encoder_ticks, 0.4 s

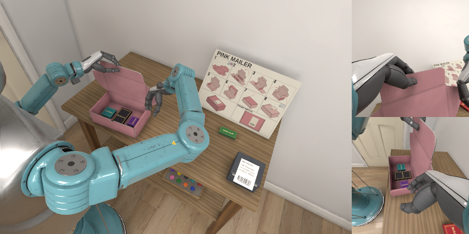R joints 78 34 -70 73 101 -83 -14, 496 -151 164, -51 0 -86, 47 84 -28, 44, tips 15 17 124, 21 76 126, 4 76 126. L joints 23 14 -24 123 10 -44 43, 538 44 273, 54 -64 -54, -75 -9 -65, 0, tips 16 -40 124, 22 -56 126, 4 -52 124. Torso joints 320. Base. Camera -12 -475 841, 60 25 -76, 47 -88 8
2933,2434,1254,2878,3202,1109,1893,44,15,17,124,21,76,126,4,76,126,2310,2203,1771,3450,2161,1548,2543,0,16,-40,124,22,-56,126,4,-52,124,320,0,0,2048

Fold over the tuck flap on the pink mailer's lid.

2927,2428,1289,2850,3223,1088,1692,44,15,17,125,21,76,126,4,76,126,2167,2205,1759,3419,2033,1875,2473,0,19,-72,109,19,-30,113,4,-45,120,320,0,0,2048
